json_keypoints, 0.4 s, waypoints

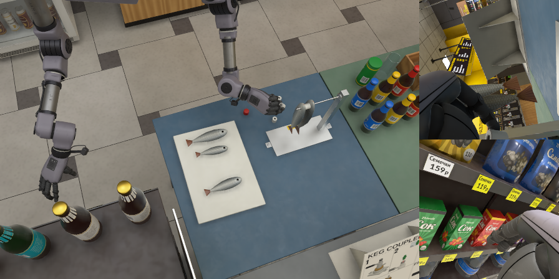R 525 -173 45, 21 -1 -98, 89 -40 20, 96, tips 15 -12 123, 26 105 124, 5 106 125, -16 106 122, -40 102 103. L 186 639 140, -24 93 -28, -91 -32 -28, 6, tips 14 -32 124, 22 -61 125, 5 -45 63, -12 -43 56, -28 -40 51. Base. Camera 913 346 1340, -42 1 -91, -4 100 3
{"right": {"points": [499.8, -171.7, 162.3, 473.6, -149.4, 33.5, 577.3, -196.0, 56.6], "thumb": [15.1, -12.1, 123.1], "index": [25.9, 105.4, 124.4], "middle": [5.0, 106.3, 125.3], "ring": [-16.1, 106.2, 121.7], "little": [-39.7, 102.0, 103.2]}, "left": {"points": [215.4, 527.7, 173.7, 174.7, 635.0, 136.6, 198.0, 643.2, 143.7], "thumb": [14.2, -31.9, 124.2], "index": [21.6, -60.5, 125.2], "middle": [5.0, -44.7, 63.0], "ring": [-11.8, -42.7, 55.8], "little": [-27.6, -39.7, 51.4]}, "base": [0.0, 0.0, 0.000]}

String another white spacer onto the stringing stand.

{"right": {"points": [499.8, -171.7, 162.3, 473.5, -149.4, 33.5, 577.3, -195.9, 56.5], "thumb": [15.0, -12.0, 123.1]}, "left": {"points": [287.6, 501.6, 197.8, 242.3, 611.8, 215.7, 261.1, 616.9, 220.5], "thumb": [16.1, -42.9, 121.1], "index": [20.7, -50.5, 121.5], "middle": [5.0, -44.8, 63.0], "ring": [-11.6, -42.8, 55.7], "little": [-27.4, -39.8, 51.3]}, "base": [-0.1, 0.2, 0.000]}
